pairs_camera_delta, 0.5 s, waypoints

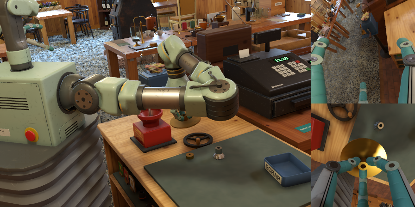R 99 40 1273, 20 88 42, 32 35 -88, 15, tips 0 -15 146, 13 8 146, -14 8 146. L -482 -245 1541, 60 17 78, 73 29 -62, 142, tips 0 82 147, 71 -41 147, -71 -41 147. Base. Camera 1590, -10 -93 -36

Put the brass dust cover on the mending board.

R: position x=+65 y=+101 z=-72 rotation rx=-2.7 ry=+0.0 rz=+3.2 grip=-15 thumb thumb_x=+0 thumb_y=+13 thumb_z=-7 index index_x=-16 index_y=-8 index_z=-9 middle middle_x=+16 middle_y=-11 middle_z=-10 | L: position x=-1 y=+0 z=+0 rotation rx=-0.1 ry=-0.1 rz=+0.0 | base forward=+0 left=+0 turn_left=+0.0
